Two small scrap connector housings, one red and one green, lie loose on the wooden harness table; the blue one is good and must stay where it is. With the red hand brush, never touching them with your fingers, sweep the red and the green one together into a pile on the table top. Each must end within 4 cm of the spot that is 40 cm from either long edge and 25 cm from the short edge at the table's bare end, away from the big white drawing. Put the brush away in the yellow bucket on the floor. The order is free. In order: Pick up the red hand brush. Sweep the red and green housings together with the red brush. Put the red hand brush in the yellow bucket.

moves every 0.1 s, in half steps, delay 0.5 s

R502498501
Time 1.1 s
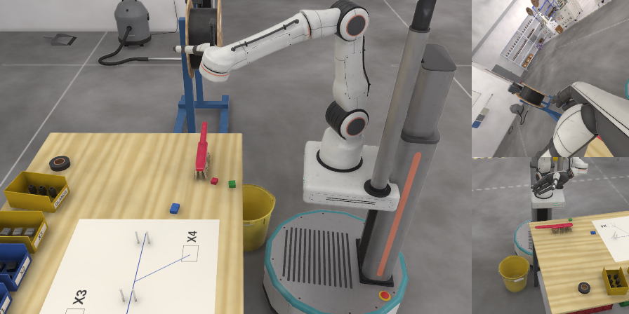C536 R467643597432519571572535560136t521485675i530648677m506649678r482650673l460647646e581604562

hold
Ri501500500m501500500r500485502l500497502
R501500503i503500500m502500500r501441491l502469509
Ri503500500m503500500r502417458l509424494
Rr503431425l510415454
Rr502470435l506447436
Rr501495467l501487452
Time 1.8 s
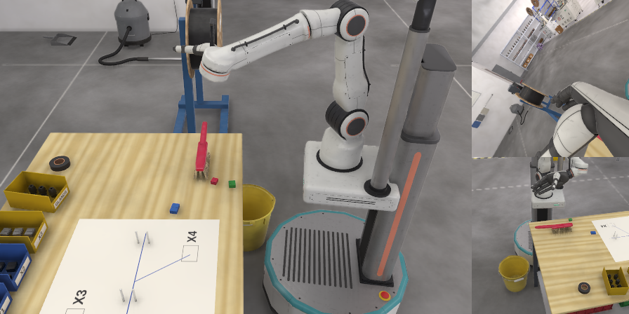C536 R467643597432519571572535560136t521485675i530648677m506649678r482646673l460646646e581604562

Rr501500492l500501479
Ri501498501r501500497l501501493
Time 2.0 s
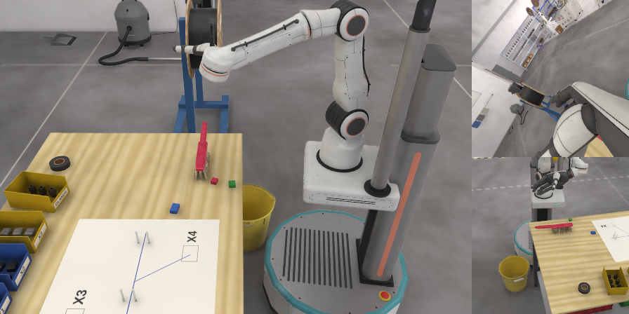C536 R467643597432519571572535560136t521485675i533648677m508649678r483587660l464607655e581604562

R503498503499496497500t500506501i501491501m500494500l501501496
R503498503496490492500t500511502i500486501m500488500r500500499
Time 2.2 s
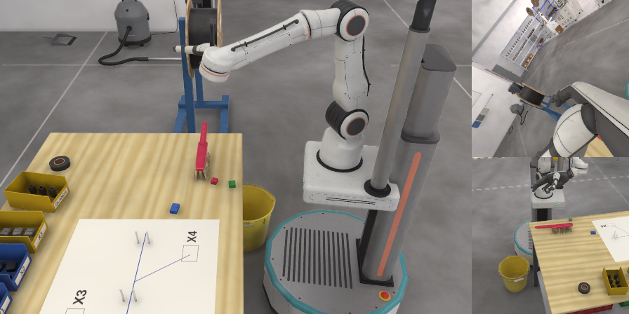C536 R467643597432519571572535560136t521484675i533648677m509649678r485557613l469557621e581604562

R505496504495486490500t500512501i500488500m500488500
R506496502495486490500t500512500i500490499m500488500
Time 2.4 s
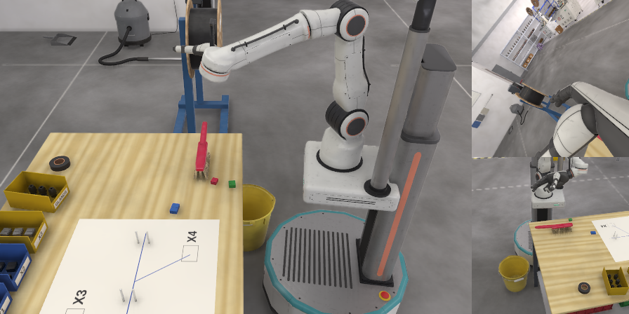C536 R467643597432519571572535560136t521484675i533648677m509649678r485557596l469555591e581604562

R504498501496484488500t500510500i500489500m500488500
R503498503495478485500t500511500i500488500m500488500
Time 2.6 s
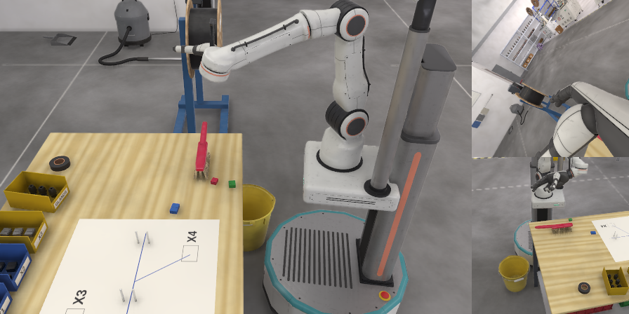C536 R467643597431520570572535560136t521486676i534644678m509648678r486557594l470555586e582604562

R504498506494474483500t500511500i500487500m500488500
R504496506492472480500t500510500i500488500m500488500
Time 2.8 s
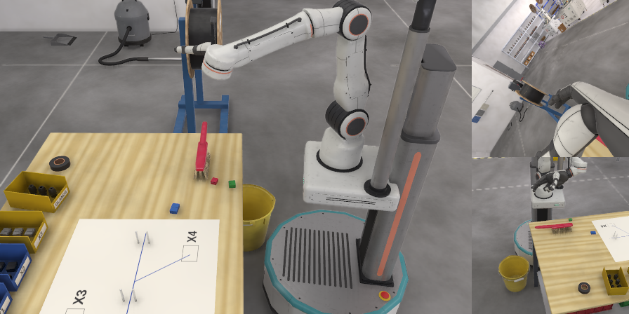C536 R467643598429523567570534563124t521493677i533636678m509640678r486557594l470556585e583604563

R504498506493472478500t500510500i500488500m500488500
R502496505495470479500t500510500i500495500m500488500
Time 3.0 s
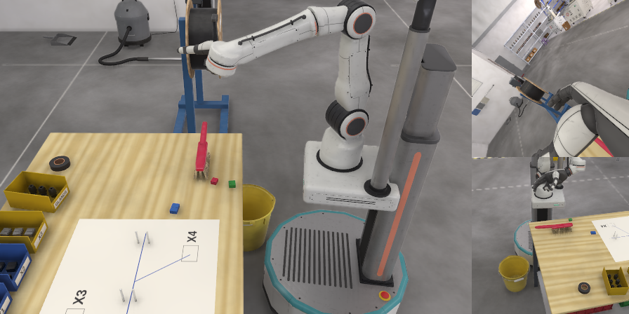C536 R467643597426528561567531567106t522502677i534628678m509631678r486557594l470556585e588603565

R502498505495470479500t500510500i500496500m500495500
R502498505497470480500t500498500i500499500m501500500
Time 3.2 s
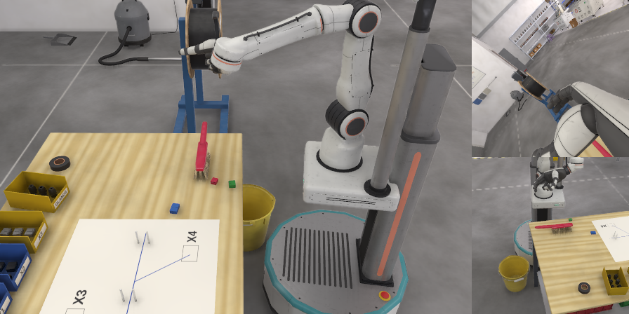C536 R467643597422534553562528573091t522509677i534619678m509623678r486557594l470556585e593603566

R502498507496468482500t500504499i500494499m500497499r500500498l501500498
R502498505496468482500t500502500i500499500m500498500r499500500l500500499
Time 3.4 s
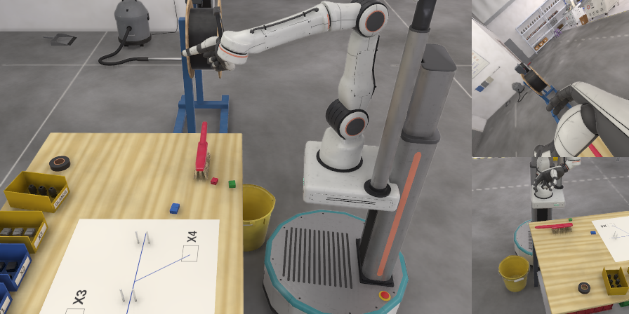C536 R467644597420541543556525579077t521515677i534612678m509615678r486557594l470556585e599603568

R502500505498470482500t500505500m500498500r500500501
R500500506500470483500t500507500i500498500m500497500r500500499l500500499
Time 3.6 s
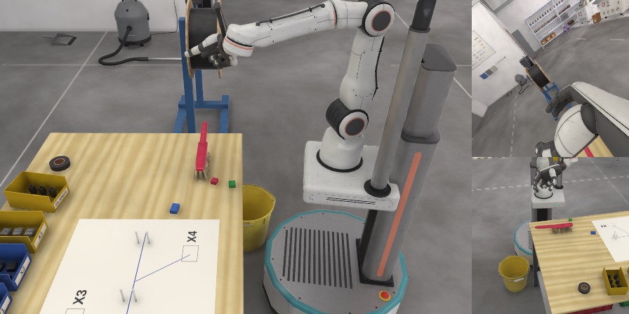C536 R467644597419547536550523583068t521520677i534609678m509609678r486557594l470556585e601603569

R500500506500468483500t501514498i499493499m500493498r500500496l501500496
R500500506502468484500t499500500i500501500m500501500r500500501l501500501
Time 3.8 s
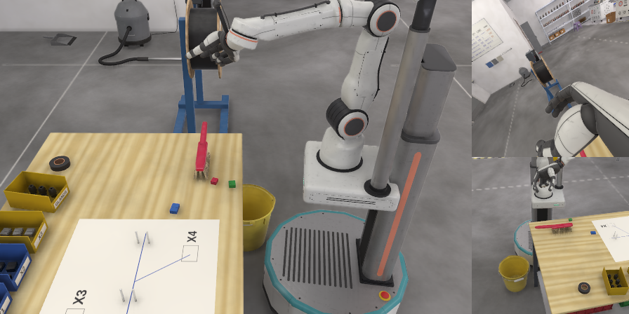C536 R467644597419555523539521590067t521520677i533607678m509610678r486557594l470556585e608604569

R498500506502468484500t499495501m500503501r500500502
R499502504501468485500t499493501
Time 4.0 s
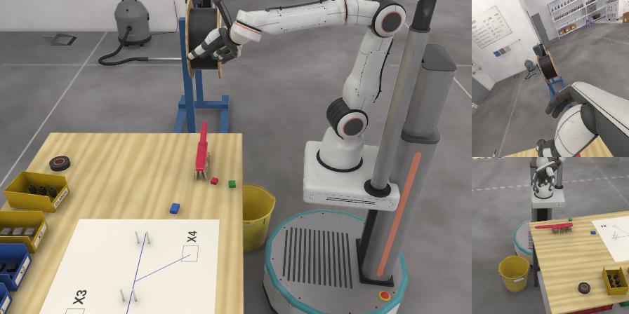C536 R467645597421560513529519594062t522524677i534607678m509608678r486557594l469556584e612605569

R499502504503466486500
R498500506505466487500
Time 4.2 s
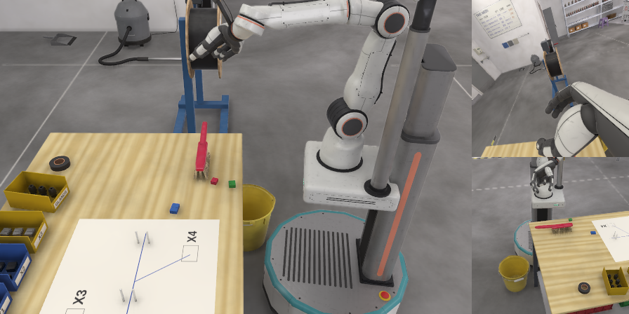C536 R467645597425566503519517597052t522530676i533603678m509604677r486557592l470556583e614605568

R498500506504466489500
R499502504504466489500
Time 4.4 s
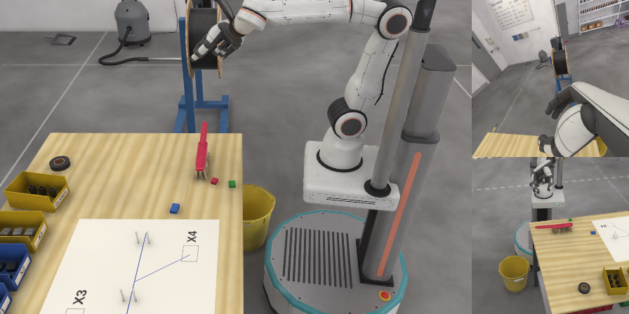C536 R467646597428569496510516598053t522530676i533604678m509605677r486557593l470556583e615605568

R497502503503466491500
R497504503505466491500
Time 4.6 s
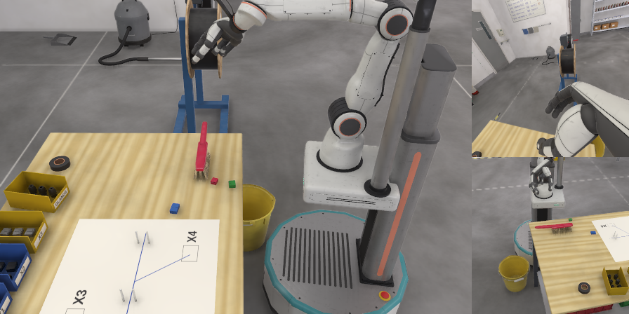C536 R467646596434574486495515599060t521526677i533607678m509607678r486557594l470556585e616605566

R497504501507466492500
R497504501507466494500
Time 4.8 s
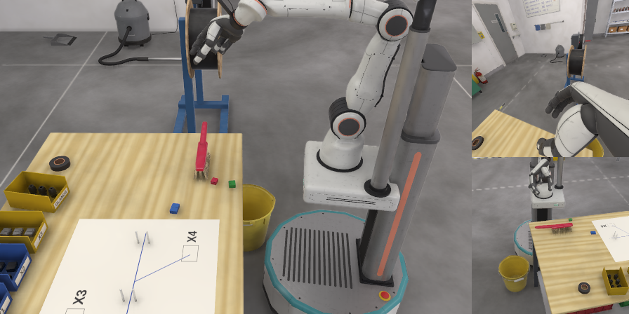C536 R466646596439577480486514598060t521526677i533607678m509607678r486557594l470556585e616605565

R497504501507466494500
R497504501507466494500
